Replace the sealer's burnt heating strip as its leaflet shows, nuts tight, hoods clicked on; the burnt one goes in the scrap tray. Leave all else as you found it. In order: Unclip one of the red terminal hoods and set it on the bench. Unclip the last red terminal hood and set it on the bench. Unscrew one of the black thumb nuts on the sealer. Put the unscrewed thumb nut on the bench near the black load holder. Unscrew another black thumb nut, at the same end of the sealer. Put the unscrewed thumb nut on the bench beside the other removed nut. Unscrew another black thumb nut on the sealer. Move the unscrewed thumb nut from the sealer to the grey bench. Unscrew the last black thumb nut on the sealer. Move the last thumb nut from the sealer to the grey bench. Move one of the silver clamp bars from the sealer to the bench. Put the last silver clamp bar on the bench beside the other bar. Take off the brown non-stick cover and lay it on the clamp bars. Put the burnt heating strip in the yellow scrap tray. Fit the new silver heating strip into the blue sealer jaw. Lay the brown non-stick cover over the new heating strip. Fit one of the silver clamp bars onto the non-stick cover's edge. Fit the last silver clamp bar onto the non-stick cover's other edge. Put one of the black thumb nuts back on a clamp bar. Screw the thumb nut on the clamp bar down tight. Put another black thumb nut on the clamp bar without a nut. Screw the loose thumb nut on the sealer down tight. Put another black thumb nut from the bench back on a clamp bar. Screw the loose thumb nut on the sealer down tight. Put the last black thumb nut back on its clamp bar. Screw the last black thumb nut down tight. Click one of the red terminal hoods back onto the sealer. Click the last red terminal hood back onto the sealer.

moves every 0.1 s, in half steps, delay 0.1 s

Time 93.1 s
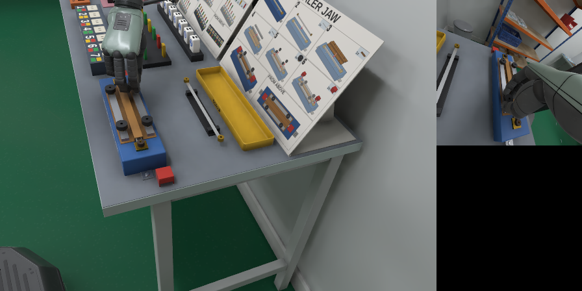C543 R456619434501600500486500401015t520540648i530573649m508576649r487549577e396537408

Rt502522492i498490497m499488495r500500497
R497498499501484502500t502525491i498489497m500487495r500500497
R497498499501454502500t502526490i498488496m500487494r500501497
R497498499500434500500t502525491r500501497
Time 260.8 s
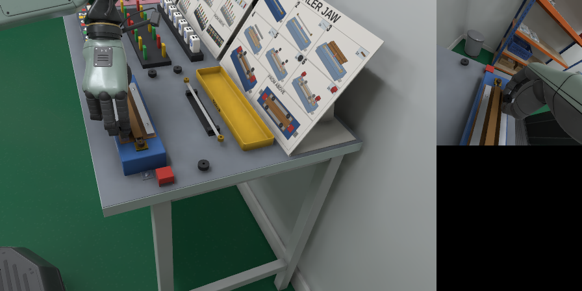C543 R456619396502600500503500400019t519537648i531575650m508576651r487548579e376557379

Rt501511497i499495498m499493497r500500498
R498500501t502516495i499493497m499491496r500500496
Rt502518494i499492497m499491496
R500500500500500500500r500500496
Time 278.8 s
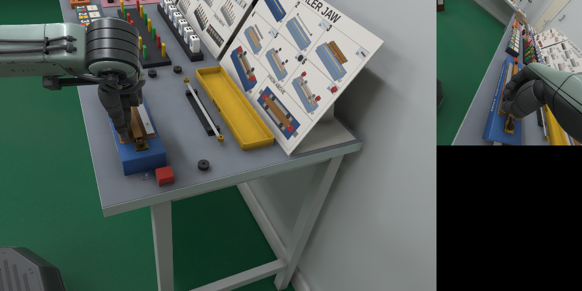C543 R456619395501600500474500596014t519540648i531573650m507574650r487551568e380558361

R503500501498418501500t500511497i499494498m500494498
R501500502498436501500t500506498i499496499m500497499
R501500502497464502500t500501500i500499500m500499500
R501500502497486502500t499500500i500501500m500501500
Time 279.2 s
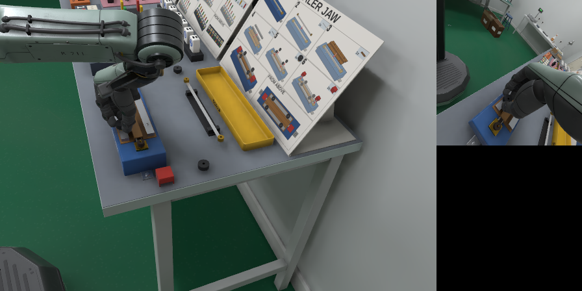C543 R456619395501600501428500569015t519539648i531573650m507574650r487551568e396550366

Rt499500500
Rt499500500i500501500m500502500
R500502500t500499500i500501500
Rt500497500i500504500m500504500
Rt500497499
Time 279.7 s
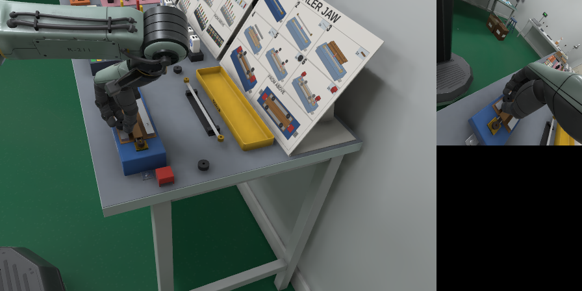C543 R456619395500600500426500567019t519537649i531575650m507576650r487551568e399549367

Rr500500501
R500500500500504500500t500499500r500498506
R499500498500534500500t500499501i499501500r500499506
R499500498500568500500t500499501r500499506
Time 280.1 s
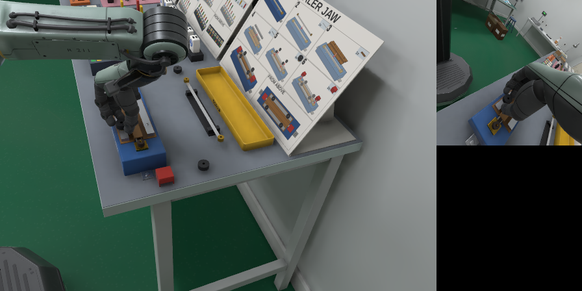C543 R456619395500600500429500570024t519535648i531578650m507579650r487550571e398549367

R496500498502584499500m501500500r500499506
R496498498502586499500r500499505
R497500499500586500500r500499504
R498500501500586500500
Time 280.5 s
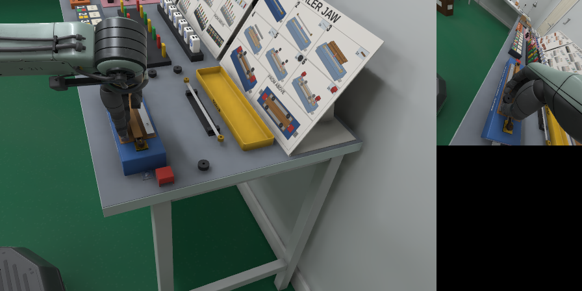C543 R456618395499600500484500599026t519534649i530579650m508579650r487549578e383557362

R498500501501584497500
R498500501501582497500
R496500501501576497500
R497500499501568497500
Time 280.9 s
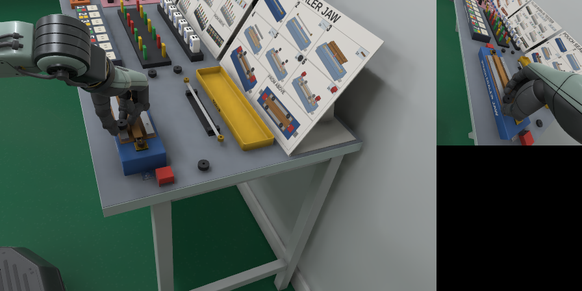C543 R456619395499600500546501589026t519534649i530579650m508579650r487548579e363562361

R498500501499564498500
R499500503499560498500
R501500502501554497500
R500500500501552497500
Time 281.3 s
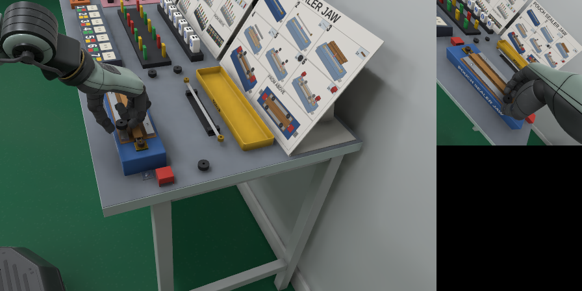C543 R455619395499600500582500557026t519534649i530579650m508579650r487548579e350563360

R498500501499550498500
R499500503499546498500
R501500502499546498500
R501498502500546500500
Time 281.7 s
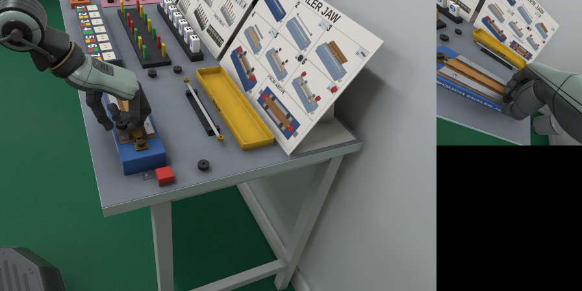C543 R455619395500600500597500523026t519534649i530579650m508579650r487548579e345564359

R499500503500548500500
R501500502500550500500
R501500502498552501500
R501500502498556501500
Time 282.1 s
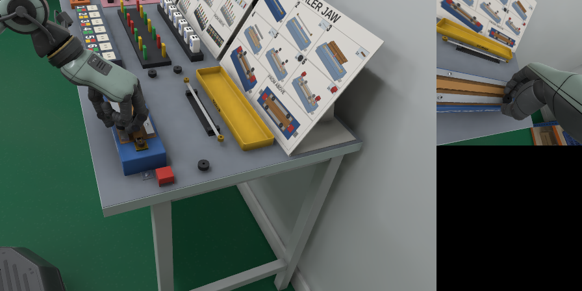C543 R455619395500600501599500484026t519534649i530579650m508579650r487548579e346564359

R499500503500560500500
R501500502500564500500
R501502502498572501500
R501502502499576503500
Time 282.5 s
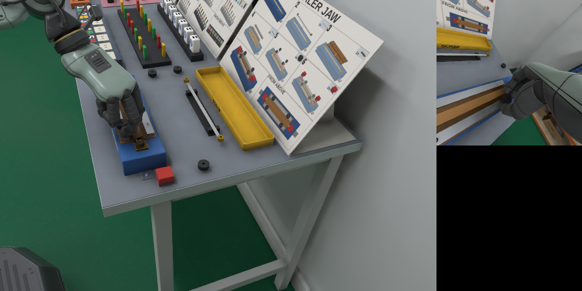C543 R455619396501600501580500440026t519534649i530579650m508579650r487548579e353563364

R501500502499580503500
R501500502499582503500t500502500i500499500m500498500
R501500502499582503500t500505500i500495500m500495500
R502500499499578503500m500495500
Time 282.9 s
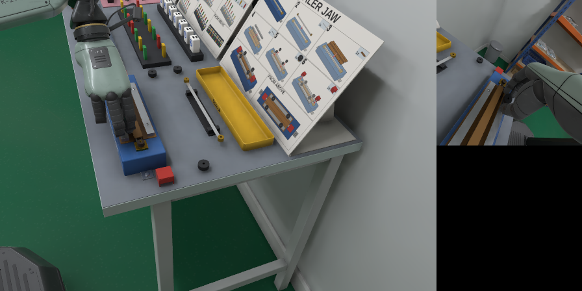C543 R456619396502600500530500405024t519535649i530578650m508578650r487548579e368560374

R502498499499550503500t500505500i500495500m500495500
R500498500501518504500t501505498i500498499m499497498
Rt503519494i499493497m499491496r500500497
Rt504526490i498489496m499488494
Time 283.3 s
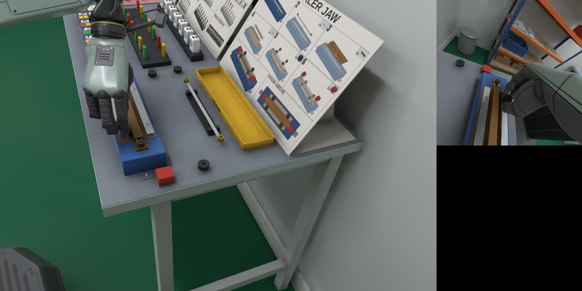C543 R456619396500600500500500400017t519538649i531574650m508574650r487548579e379556380

R500500500500496500500i498489496r500500496
R500498500500468500500t503528489i498487496m500488495r500500497
R499498498500434500500t503527489i498487495r500500497
R499498498500420500500r500500497
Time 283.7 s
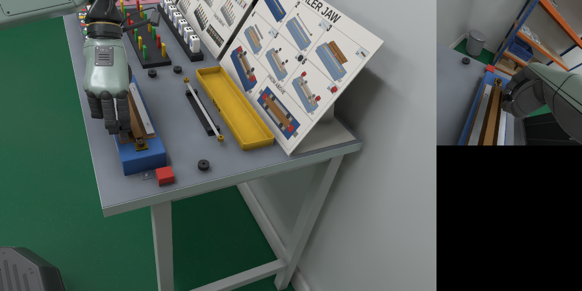C543 R456619396500600500518500402013t519541648i531573649m508573649r487549575e376557379

R499498498502418499500t503529488i498486495m499487494r500501497
R500498500502420499500r500501497
R500498500502422499500t503527489m499488494r500501497
R499498498501426497500
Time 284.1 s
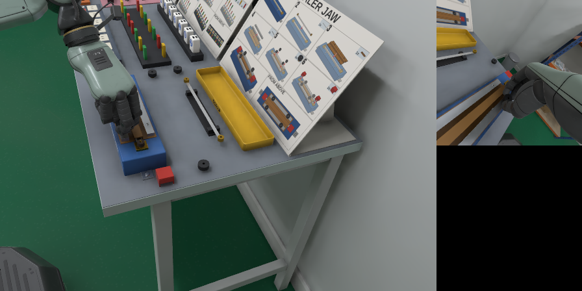C543 R455619396499600500572501431013t519541648i531573649m508573649r487550571e360562369

R499498498501432497500t503525490i497488496m500489495r500501497
R500498500502436499500
R500498500502440499500t502524491i497488496m500490496r500501498
R500498500502446499500
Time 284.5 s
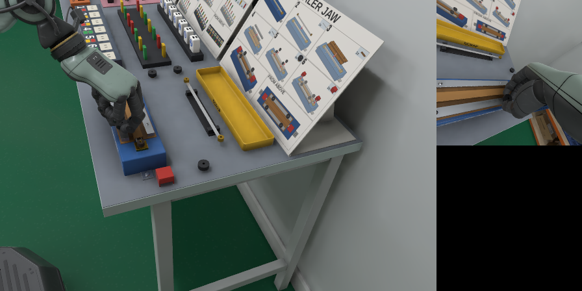C543 R455619395499600500597500476013t520541648i531573649m508573649r487551568e349564361

R500498500502450499500r500501500
R500498500500452500500t502523491i498488496
R500498500500452500500
R500500500500452500500
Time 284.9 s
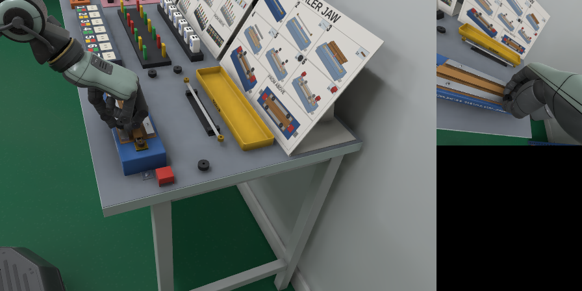C543 R455618395500600500599500515013t519541648i531574649m508573649r487552567e345564359

R502502499500454500500
R502502499500454500500
R500500500500450500500
R500500500501446502500
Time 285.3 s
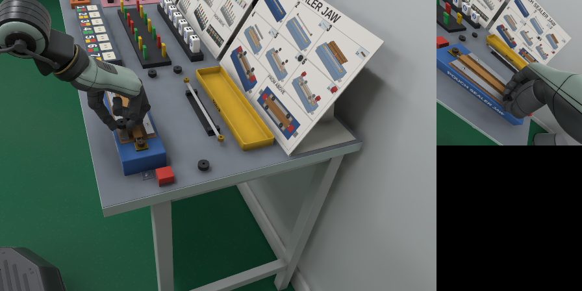C543 R455618395500600500587500550013t519541648i531573649m508573649r487552568e347564360

R502502499501444502500
R501502497500440500500
R500500500500436500500
R500500500499428503500
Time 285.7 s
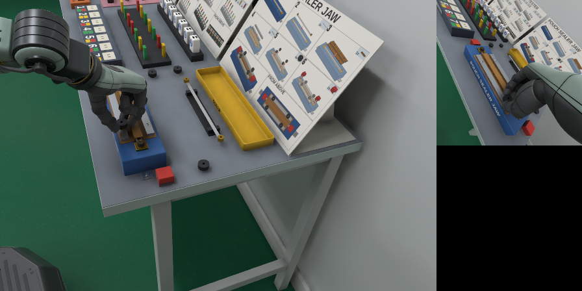C543 R456618395501600500556499583013t519541648i531573649m508573649r487552568e355563361

R502502499499422503500t503524491
R502502499499420503500
R500500500499416503500
R501500502499414503500
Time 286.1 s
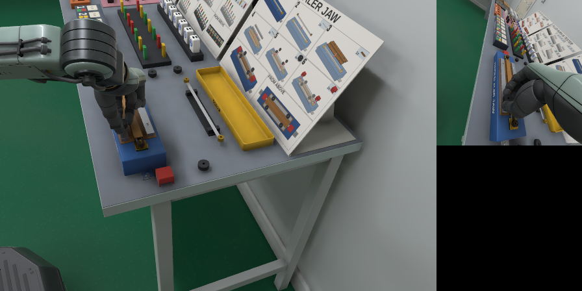C543 R456619395501600500499500600013t519541648i531573649m508573649r487552568e372560361

R501500502498412501500
R501500502497412502500
R501498502497418502500
R500496500498448504500
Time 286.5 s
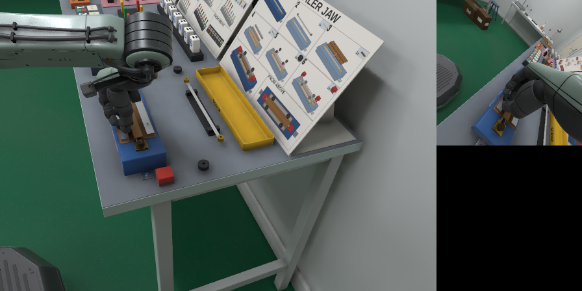C543 R456619395501600501437500578013t519541648i531574649m508573649r487552568e392553364

R500494500498482504500
R498494501498496501500
R497494499t502521492m499491496
Rt501515495i498491497m500494497
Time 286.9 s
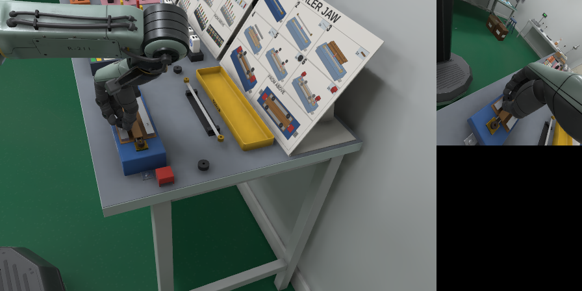C543 R456617395500600501425500567013t519541648i531573649m508573649r487552568e398549367

hold
Rt501516495m500493497
Rt502517494
R499496498t502519494i498490497m500491497
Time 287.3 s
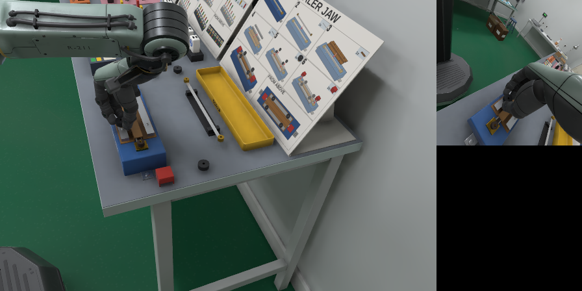C543 R456617395500600500426500567014t519541648i530574649m508574649r487552568e398549367

R502482499500504500500t502519493i498489496
R504468499500510500500t502520493m500491496
R518472498500526500500
R531488496500546500500t503521493i498488496m499490496
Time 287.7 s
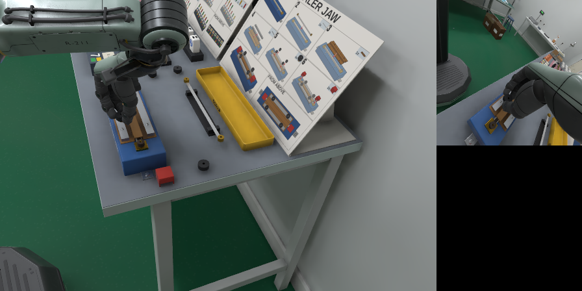C543 R457612395500600500430500571013t519541648i530573649m508573649r487552568e398550366

R538498496500554500500t503525490i498487495m499489495
R538500496500556500500t504528488i498485494m499487494
R538500496500556500500t504530488i498484494
R537500498502556499500t504530488i497483494m500486494
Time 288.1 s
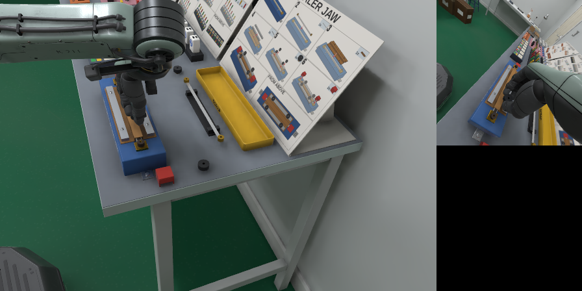C543 R466612394499600500465500594012t519542647i531573649m507573649r487552568e396550363

R536500496501556497500t504530487
R537500495499556498500t504529488i497484494
R538500496499556498500t503527489i497484494m500487494
R538500496501556497500t503525490i497485494m500488495
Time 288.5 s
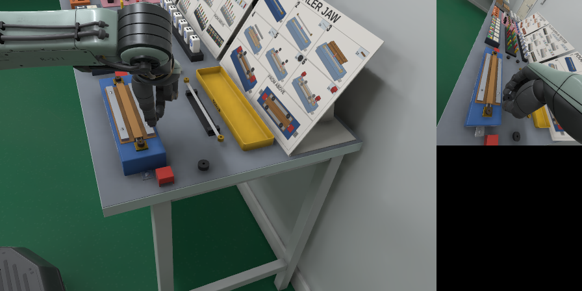C543 R474612393499600500507500600012t519542647i531573649m508573649r487552568e392553361

R538500496501554497500t503524491i497486495
R536500496501554497500t503523491m499489495
R536500496499556498500i498487495
R538500496499556498500
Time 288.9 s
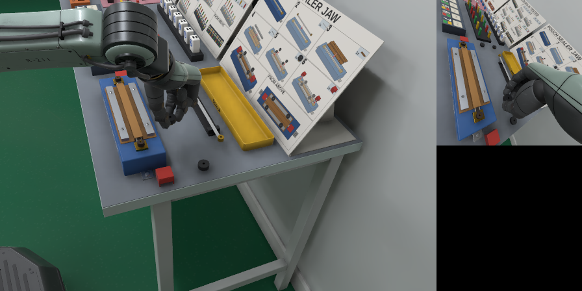C543 R482612392499600500548500588013t519541647i531573649m508573649r487552568e387555361

R538504496499556498500
R537508498499556498500
R537516498498556497500t503525490i497485495m500488495
R535528499498552497500
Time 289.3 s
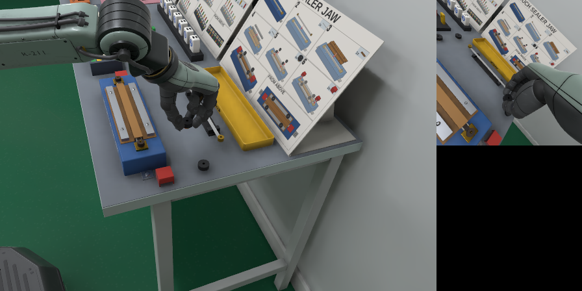C543 R491613392499600500581501559013t519542647i531573649m508573649r487552568e385556362

R525548498499538498500
R514564500501520497500
R504566499499508498500
R502560499t503524491i497486494m500489495
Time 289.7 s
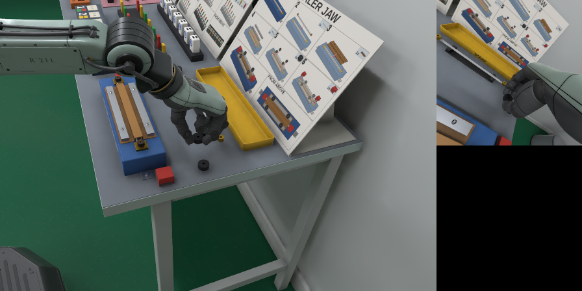C543 R496624391499600501592501538013t519542647i531573649m508573649r487552568e385556364

R500546500
R498530501t502519494i498489496m500491497
R498514501501500497500t501507498i500496499m500497499
Rt500500499i500500501m499500500
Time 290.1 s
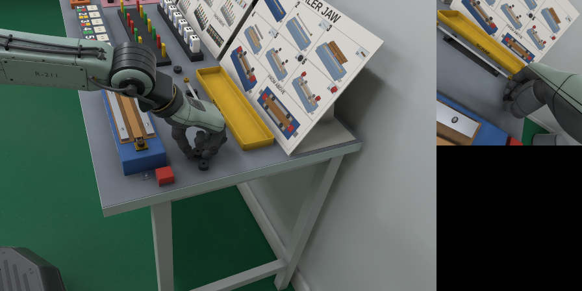C543 R496633391499600500593501538013t519541648i531573649m508573649r487552568e387555365

Rt500500499i500501501m500501500
Ri500501500
Rt500499500m500501499
Rt500498500i500503499m500503499
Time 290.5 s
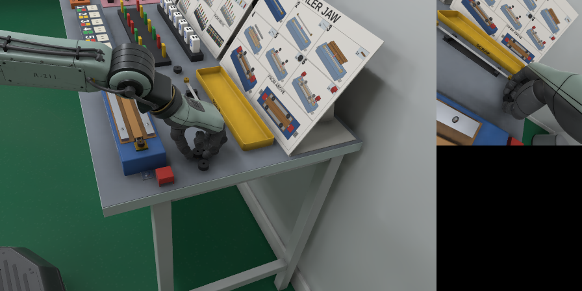C543 R496633391500600500593500538017t519539647i531575650m508575650r487552568e387555365

Rt500494501i499505500m500506500r500499503
Rt501493501i499507500m500506501r500498507
Rt501495501i500503501m500503501r500497508
Rr500498508
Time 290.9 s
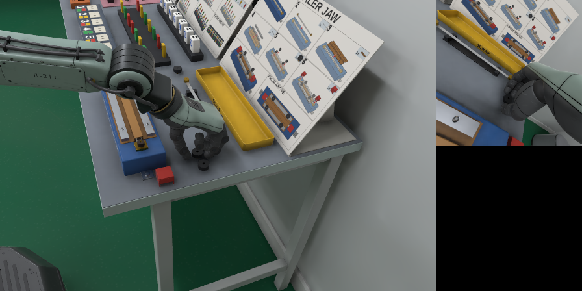C543 R496633391500600500593500538029t519533648i530581650m508581649r487550572e387555365

Ri500498500m500499500r500499505
Rr500500503
Rr500500502
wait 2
R500488500
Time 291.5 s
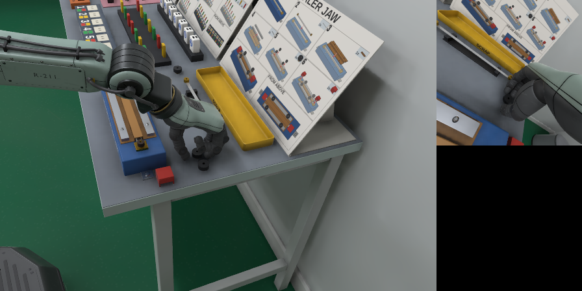C543 R496633391500600500593500538029t519532648i530580650m508580650r487548579e387555365

R500474500
R500458500
R499448498
R500450500
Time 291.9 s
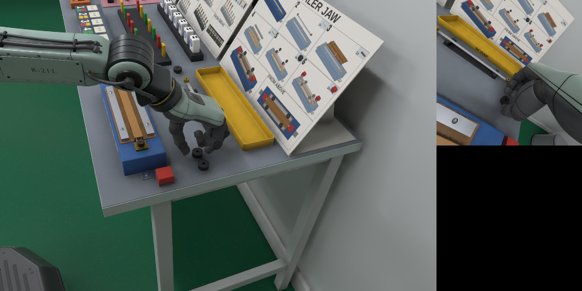C543 R496628391500600500593500538029t519532648i530580650m508580650r487548580e385556365

R500462500
R500478500
hold
hold
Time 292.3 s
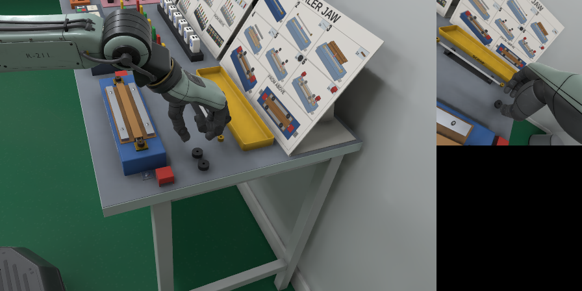C543 R496619391500600500593499538029t519532648i530580650m508580650r487548580e384556364

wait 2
Rt500496501i500506502m500497498
Rt499484503i497520504m499483486
Rt500468502i496535502m499472463
Rt501464499i493535497m500478455
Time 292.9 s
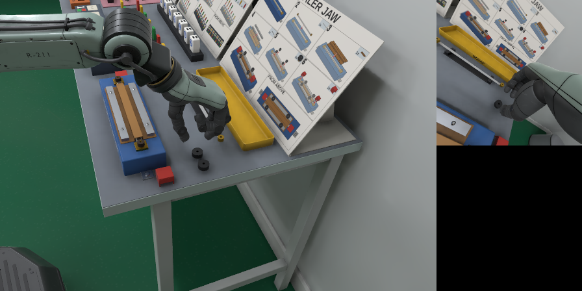C543 R496619391500600500593500538035t519527650i530588652m508575646r487548580e384556364

Rt501470496i493525495m501491462
Ri493512496m501498479
Rm501498491
Rm500499493
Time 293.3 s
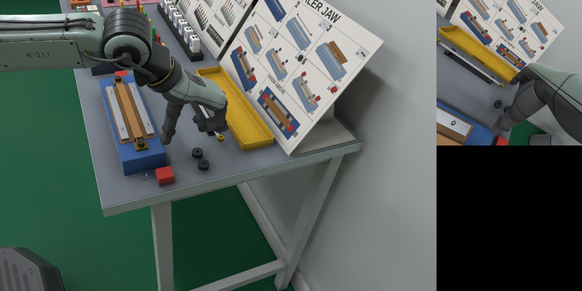C543 R496619391500600500593500538079t520489648i522622650m508553597r487548580e384556364

Rm500501495
hold
Re500508500
R500498500e500516500
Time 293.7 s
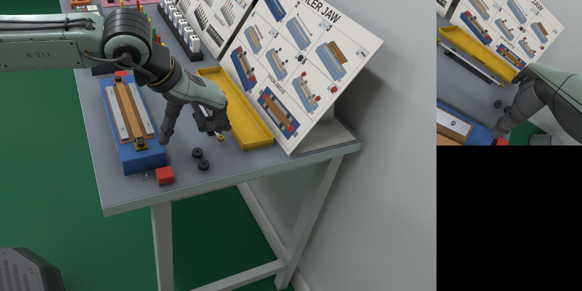C543 R496619391500600500593500538083t520487647i519625648m508552590r487548580e384556364

Re500522500
Re500526500
Re501530502
Re503532501
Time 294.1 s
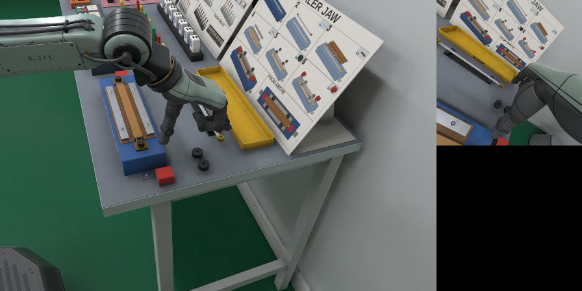C543 R496619391500600500593500538083t520487647i519625648m508553589r487548580e384561364

Re503536501
Re504538502
Re506538501
Re506536501
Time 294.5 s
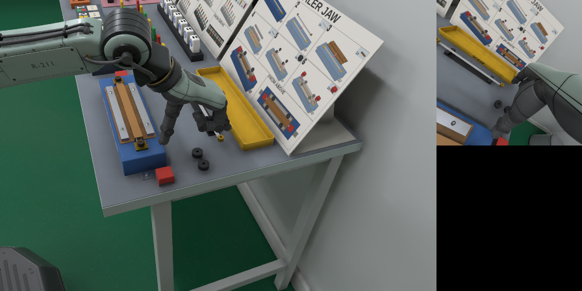C543 R496619391500600500593500538083t520487647i519625648m508553589r487548580e384569364

Re508536502
Re508536502
Re508536502
Re511534502
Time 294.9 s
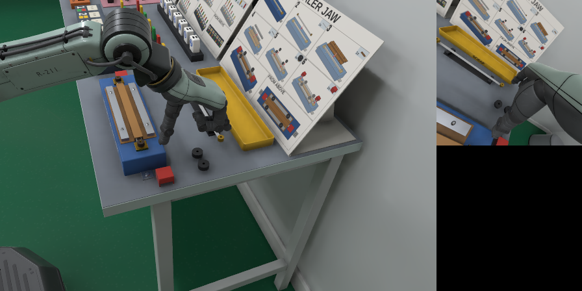C543 R495619391500600500593500538083t520487647i519625648m508553589r487548580e385577365

Re510530501
Re508524502
R500502500e506520501
Re506514501
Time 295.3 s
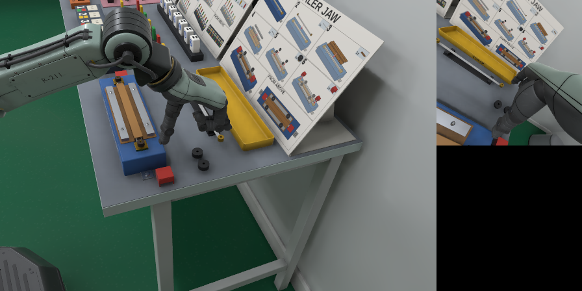C543 R496619391500600500593500538083t520487647i519625648m508553589r487548580e387584365

hold
hold
hold
hold
R497502502t500503501i500497501
